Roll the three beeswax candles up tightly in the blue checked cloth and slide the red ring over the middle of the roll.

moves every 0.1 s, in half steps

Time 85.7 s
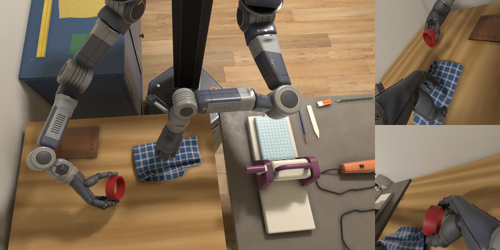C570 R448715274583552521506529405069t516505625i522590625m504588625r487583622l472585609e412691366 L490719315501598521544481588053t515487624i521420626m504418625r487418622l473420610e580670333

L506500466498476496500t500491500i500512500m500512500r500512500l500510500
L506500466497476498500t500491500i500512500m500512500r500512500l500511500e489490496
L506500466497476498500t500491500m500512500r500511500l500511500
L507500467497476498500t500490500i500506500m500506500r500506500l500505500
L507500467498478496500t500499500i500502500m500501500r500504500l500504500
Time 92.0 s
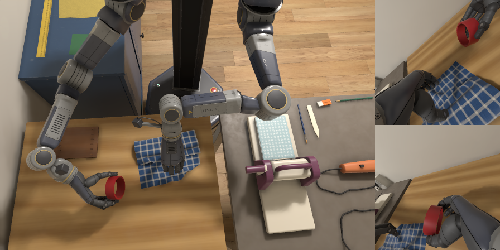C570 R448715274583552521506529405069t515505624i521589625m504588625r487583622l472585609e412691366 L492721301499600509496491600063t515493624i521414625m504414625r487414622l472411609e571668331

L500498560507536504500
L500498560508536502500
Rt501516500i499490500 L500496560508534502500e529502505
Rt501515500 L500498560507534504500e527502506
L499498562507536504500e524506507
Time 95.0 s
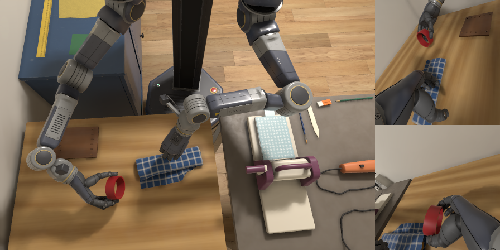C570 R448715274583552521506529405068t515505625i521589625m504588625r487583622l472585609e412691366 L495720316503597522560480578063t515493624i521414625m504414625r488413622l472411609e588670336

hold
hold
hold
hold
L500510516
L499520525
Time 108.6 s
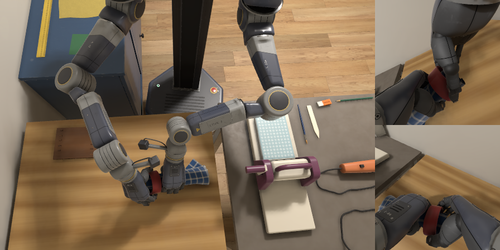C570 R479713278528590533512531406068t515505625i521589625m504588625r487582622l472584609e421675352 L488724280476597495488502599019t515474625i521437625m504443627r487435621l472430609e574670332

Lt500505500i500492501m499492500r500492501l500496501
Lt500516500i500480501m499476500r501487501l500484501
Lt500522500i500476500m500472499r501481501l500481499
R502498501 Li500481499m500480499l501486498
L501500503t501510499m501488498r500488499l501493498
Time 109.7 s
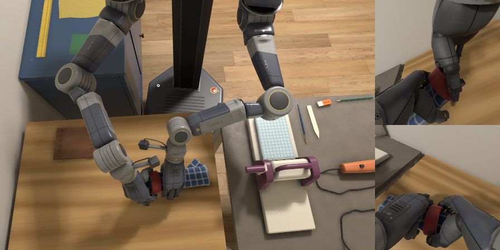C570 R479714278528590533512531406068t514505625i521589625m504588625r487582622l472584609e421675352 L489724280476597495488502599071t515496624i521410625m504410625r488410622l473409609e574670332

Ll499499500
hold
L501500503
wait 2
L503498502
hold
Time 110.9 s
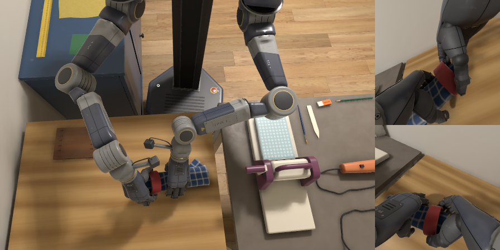C570 R479714278528590533512531406068t514505625i521589625m504588625r487582622l472584609e421676352 L492726281476597495488502599071t515496624i521410625m504410625r488410622l472408608e578671333

L540510511e536504509
L540510511e538500510
L539510513
L539512513
L537512512
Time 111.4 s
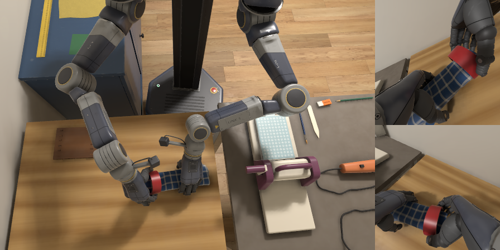C570 R479714278528590533512531406068t514505625i521589625m504588625r487582622l472584609e421675352 L503729284476597495488502599071t515496624i521410625m504410625r488410622l472408608e588673336

L532508509
L523504509
L510502506
hold
hold
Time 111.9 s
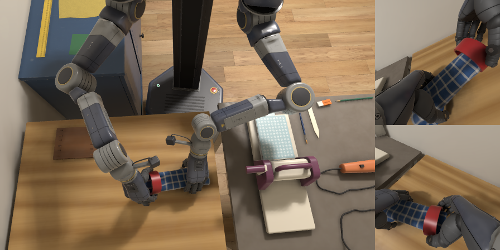C570 R479714278528590533512531406068t514505625i521589625m504588625r487582622l472584609e421675352 L508731285476597495488502599071t515496624i521410625m504410625r488410622l472408608e593674338

hold
hold
Lt500493500i500506500m500506500r500506500l500505501
L502500501t500487500i500512500m500512500r500512500l500511501
Lt500487500i500512500m500512500r500512500l500513500
Lt500488500i500512500m500512500r500512500l500511500
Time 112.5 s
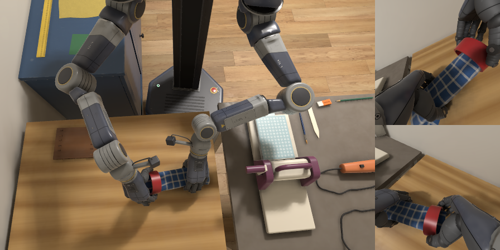C570 R479714278528590533512531406068t514505625i521589625m504588625r487582622l472584609e421675352 L508731285476597495488502599054t515488624i521418625m504418625r488418622l473417610e593674338

Lt500490500i500512500m500512500r500512500l500511500
Lt499502500i500509500m500511500r500512500l500513500
Li500497500m500512500r500512500l500512500
Lt500494499i500503499m500501500r500504500l500504500
Lt501481497i500509498m500500499
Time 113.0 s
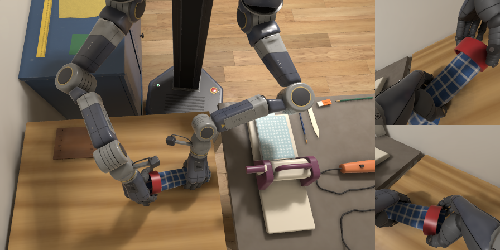C570 R479714278528590533512531406068t514505625i521589625m504588625r487582622l472584609e421675352 L508731285476597495488502599039t515485624i521426625m504436625r488437622l472434609e593674338

Lt502472494i500516497m500500498
Lt502475494i500513497m500504498r500502499l500501500
Li499511498m500506499r500504499l500503500
L501500503i499510498m500505499r500504500
Lt501488497i499510498m500505499r500504500l500504500
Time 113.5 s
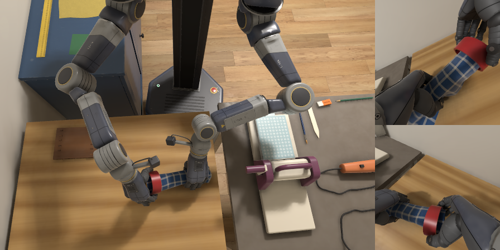C570 R479714278528590533512531406068t514505625i521589625m504588625r487582622l472584609e421675352 L508731285476597495488502599015t516466621i521436624m504437624r487436622l472434609e593674339

Lt501486497i500511498m500505499r500504500
L499500502t501486496l500504500
Lt501484495i500511497m500505499r500504499
Li500511497l501504499
L501500503
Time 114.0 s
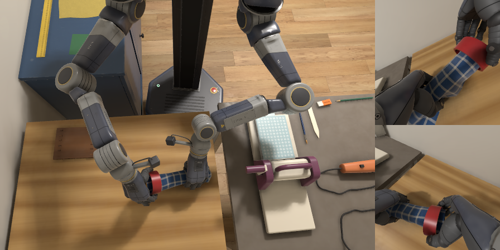C570 R479714278528590533512531406068t514505625i521589625m504588625r487582622l472584609e421675352 L508731285476597495488503599015t516468622i521437624m504439624r487438622l472436610e593674338

hold
hold
Lt501483495l500502500
Lm500505498r500504500
Li499511497
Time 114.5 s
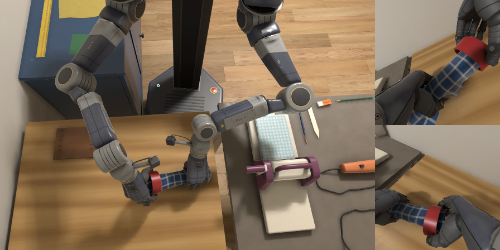C570 R479714278528590533512531406068t514505625i521589625m504588625r487582622l472584609e421675352 L508731285476597495488503599015t516468622i521437624m504439624r487438622l472436610e593674339

Ll501503499
hold
hold
Ll500502500
Ll500501500
hold
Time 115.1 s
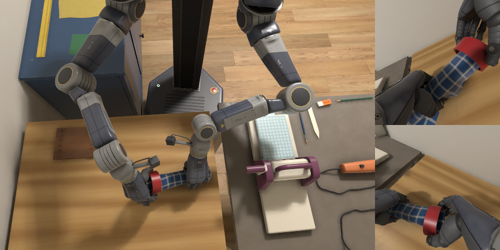C570 R479714278528590533512531406068t514505625i521589625m504588625r487582622l472584609e421675352 L508731285476597495489503599015t516468622i520437624m504439624r487439623l472437609e593674338

Ll501502500
hold
hold
hold
Ll500503499
hold
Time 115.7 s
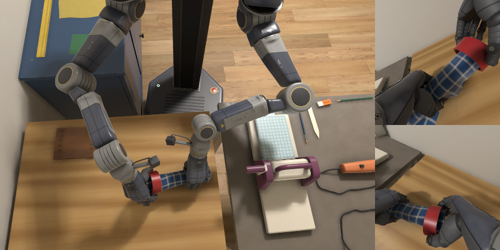C570 R479714278528590533512531406068t514505625i521589625m504588625r487582622l472584609e421675352 L508731285476597495489503599015t517468622i520437624m504439624r487439623l472437610e593674338

hold
hold
Ll501502500
hold
hold
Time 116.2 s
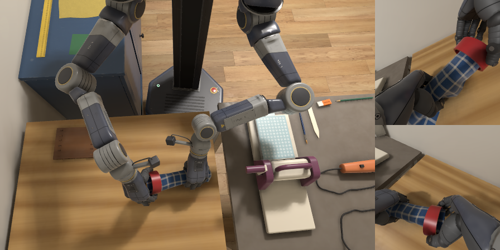C570 R479714278528590533512531406068t514505625i521589625m504588625r487582622l472584609e421675352 L508731285476597495489503599015t517468622i520437624m504439624r487439623l472437610e593674338

hold
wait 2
R509504505
R514510508498502499500
R520512509
R520510509501502498500
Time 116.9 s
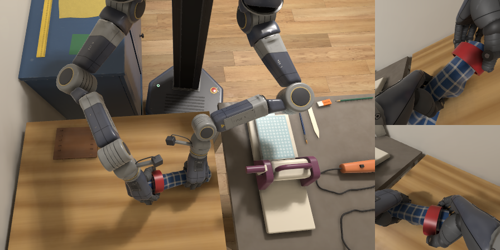C570 R481715279529590532511530405068t514505625i521589625m504588625r487582622l472584609e421677352 L508731285476597495489503599015t517468622i520437624m504439624r487439623l472437610e593674338

R523510509
R524510507
R525508508
R524508510
R523508509
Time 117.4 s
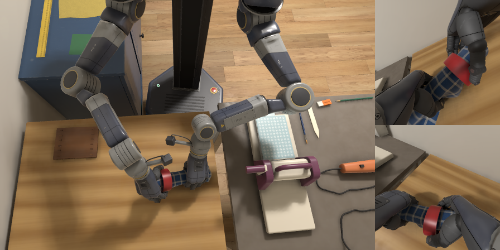C570 R489718281529590532511530405068t514505625i521589625m504588625r487582622l472584609e424679351 L508731285476597495489503599015t517468622i520437624m504439624r487439622l472437610e593674338

R523508509
R525508508
R525508508
R524506507
R524506507
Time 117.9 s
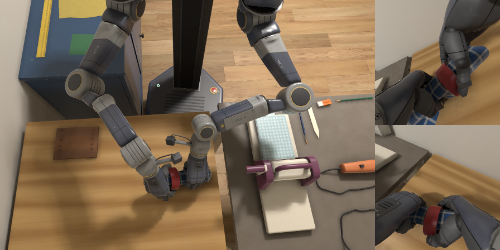C570 R495721282529590532511530405068t514505625i521589625m504588625r487582622l472584609e427681350 L508731285476597495489503599015t517468622i520437624m504439624r487439622l472437610e593674338

R524508507e510498494
R521508508
R513502505
hold
hold
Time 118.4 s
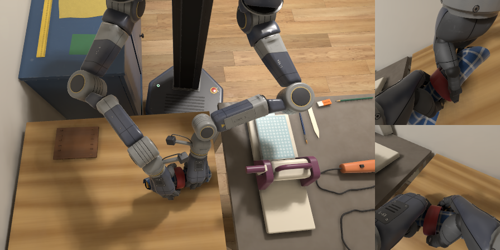C570 R499722283529590532511530405068t514505625i521589625m504588625r487582622l471584609e428680349 L508731285476597495489503599015t516469622i520438624m504440624r487439622l472437610e593674339

hold
hold
hold
hold
hold
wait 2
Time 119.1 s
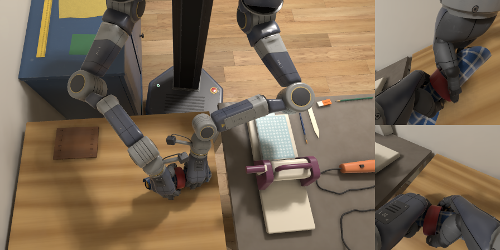C570 R499722283529590532511531405068t514505625i521589625m504588625r487582622l471584609e428680349 L508731285476597494489503599015t516469622i520438624m504440624r487439622l472437610e593674339

hold
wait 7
R501498503500500496500 L502496501502498497500
R500496500501500491500 L502490501502498492500e485482489
R497492498504500486500 L503484499504500486500e477472484
R496490500505500480500 L504480500505500480500e473466482
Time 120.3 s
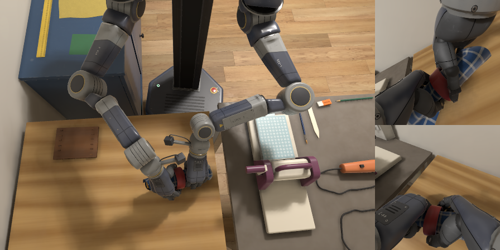C570 R499722282535587534513531406068t514505625i521589625m504588625r487582622l472584609e428682350 L509730285482598496489502599015t516468622i520438624m504440624r487439623l472437610e591671337

R497490501505500475500 L504478500507498476500
R497492501506500473500 L504476500508498475500
R497494501505500475500 L503476499506500473500
R499496502506502478500 L503482499506500478500
R499496502505502484500 L502488501505500484500
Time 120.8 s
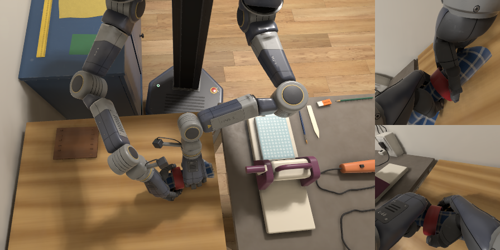C570 R499720282553576538520532408068t514505625i521589625m504588625r487582622l472584609e426688354 L511725285504600501489499599015t516468622i520438624m504440624r487439623l472437610e581663332

R501500503502500489500 L502490501503500488500
hold
hold
R502498501500500500500
hold
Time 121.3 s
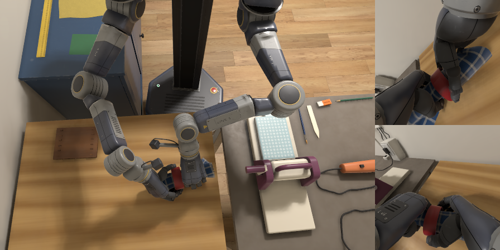C570 R499720282558571539522532408068t514505625i521589625m504588625r487582622l472584609e427689354 L511724285511599503489498599015t516468622i520438624m504440624r487439623l472437610e579662332

R501498503
hold
hold
hold
L501502503t501485496i500508498m500502499r501500499l500501500
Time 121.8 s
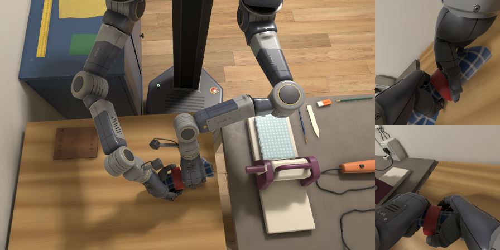C570 R499719282558571539523532408068t514505625i521589625m504588625r487582622l472584609e427689354 L511724285511599503489498599015t516468622i520438624m504440624r487439623l472437610e579662332

L502506501t500501501i501494501m500490501r500489501l499490502
L502506501t499521503i501478502m500477502r500479501l499475500
Lt499530502i500472501m500473501r500476500l500474498
L502502504t499531500i500474499m500480500r501483499
Li500487499m500488499r501488498l501491497
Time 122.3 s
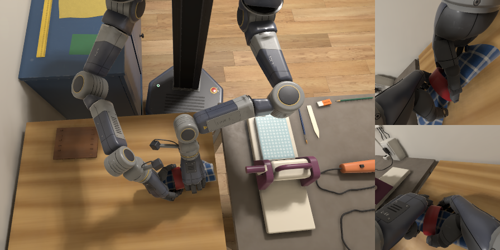C570 R500720282558571539522533408068t514505625i521589625m504588625r487582622l472584609e427689354 L511725285511599503489498599068t515495625i521411626m504413626r487415623l472410609e579663332

L505498503t500505499i500497499r500492498
L505496503t500498500i500501500r500495499
L503494502
L502490504
L502484504
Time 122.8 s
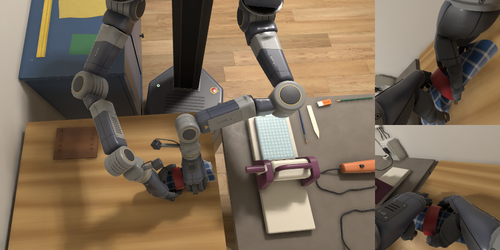C570 R500720282558571539522532408068t514505625i521589625m504588625r487582622l472584609e427689354 L512724285511599503489498599077t515499624i521407625m504408625r488407622l472406607e580662332

L502478504e503482499
L505474503e503482499
L506470501
L507460504
L510450506
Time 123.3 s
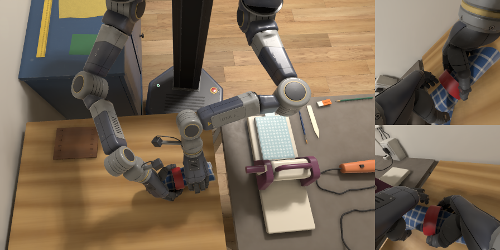C570 R500720282558571539522532408068t514505625i521589625m504588625r487582622l472584609e427689354 L513718286511599503489498599077t515499624i521407625m504408625r488407622l472406607e581658332

L515446513
L520446521e518472506
L523448532e523468509
L528452539
L523462536
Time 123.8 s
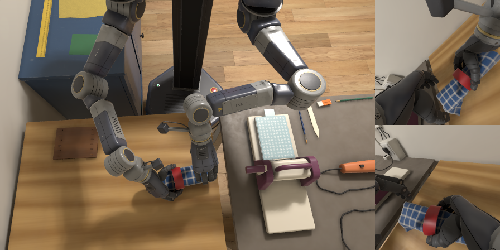C570 R500720282558571539522533408068t514505625i521589625m504588625r487582622l472584609e427690354 L519703292511599503489498599077t515499624i521407625m504408625r488407622l472406607e588650335

L515474525
L508486514
hold
hold
hold
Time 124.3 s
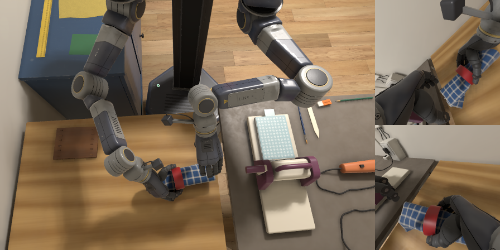C570 R500720282558571539522532408068t514505625i521589625m504588625r487582622l472584609e427690354 L521699295511599503489498599077t515499624i521407625m504408625r488407622l472406607e591649336

R500488504488500493500
R498478508474500485500
R495478513468500484500e474536541
R494484518469500486500
R493492524476500490500
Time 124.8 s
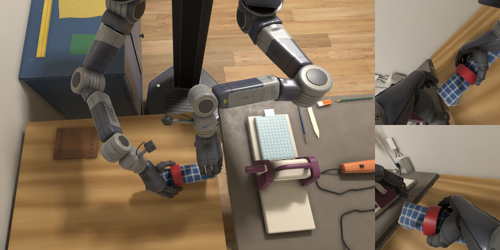C570 R499716284566572522525507403068t514505625i521589625m504588625r487582622l472584609e421697363 L521699295511599503489498599077t515499624i521407625m504408625r488407622l472406607e591649336

R493500528485500494500
R495506529492500498500
R496512528
R494514527
R493514524503498499500
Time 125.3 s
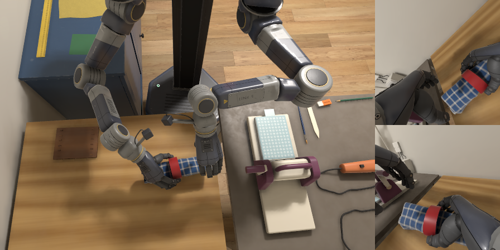C570 R497719291567572518525501403068t514505625i521589625m504588625r487582622l472584609e419705372 L521699295511599503489498599077t515499624i521407625m504408625r488407622l472406607e591649336

R497512521
R497514521
R496516519502500501500
R495514516
R497512512502500501500
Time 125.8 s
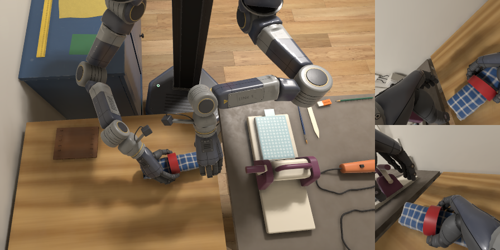C570 R496723296567572519525503403068t514505625i521589625m504588625r487582622l472584609e419708377 L521699295511599503489498599077t515499624i521407625m504408625r488407622l472406607e591649336

R498510508502500501500
hold
R501500503
hold
hold
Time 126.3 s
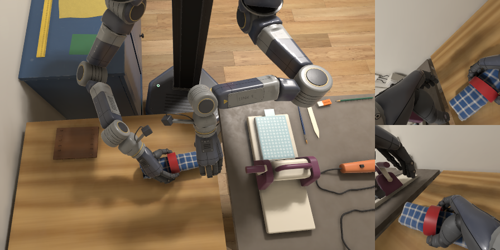C570 R496725296567572520525504403068t514505625i521589625m504588625r487582622l472584609e419709378 L521699295511599503489498599077t515499624i521407625m504408625r488407622l472406607e591649336

R501500503t502522499
R501502503t502517500i500491501m500495500r500503500l500503500
Rt501502502i500501502m500504501r500511501l500507499
R499494502t501489500i500507501m500512500r500515500l500515496
R494478499t501486499i500511500m501513500r500514499e490484490
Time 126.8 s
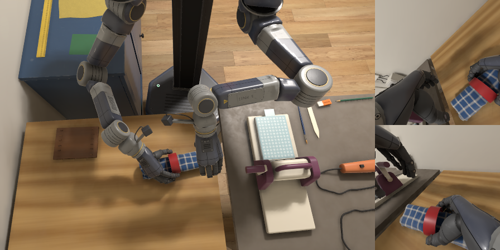C570 R496724296567572520525504403080t515500626i521594627m504596626r487595622l472595607e419709378 L521699295511599503489498599077t515499624i521407625m504408625r488407622l472406607e591649336

R486460496t501486498i500510499m501511500r500511499
R481452496t500494499m500504500l500505498
R481448496r500503500
R477448496
R470450496
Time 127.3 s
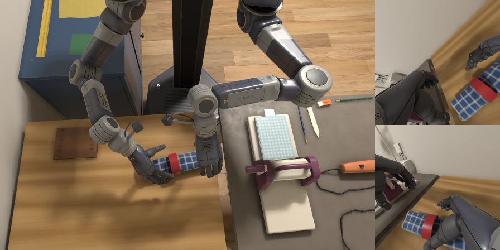C570 R491712295566572520525504403095t515491624i521601626m504603626r487603622l472601604e415703375 L521699295511599503489498599077t515499624i521407625m504408625r488407622l472406607e591649336

R455448494
R439446494e473466494
R428448493e470464496
R428450493e474466497
R445460496
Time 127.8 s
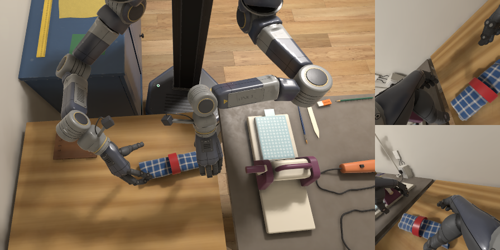C570 R474698293567572520525504403095t515491624i521601626m504602626r487603622l472601604e408695374 L521699295511599503489498599077t515499624i521407625m504408625r488407622l472406607e591649336

R463472497
R481486501
R495494501
hold
hold
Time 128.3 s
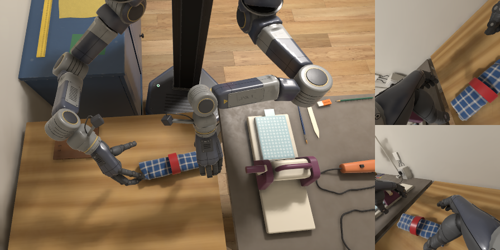C570 R469695292567572520525504403095t515491624i521601626m504602626r487603622l472601604e406693374 L521699295511599503489498599077t515499624i521407625m504408625r488407622l472406607e591649336

hold
hold
R502500501
hold
R502500501
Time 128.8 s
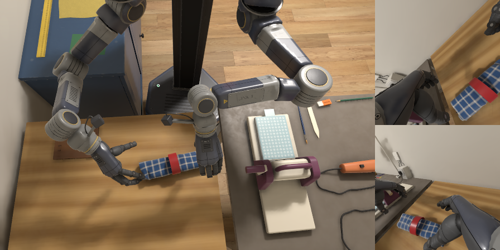C570 R469695292567572520525504403095t515491624i521601626m504602626r487603622l472601604e406693374 L521699295511599503489498599077t515499624i521407625m504408625r488407622l472406607e591649336

hold
hold
hold
hold
hold
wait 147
done
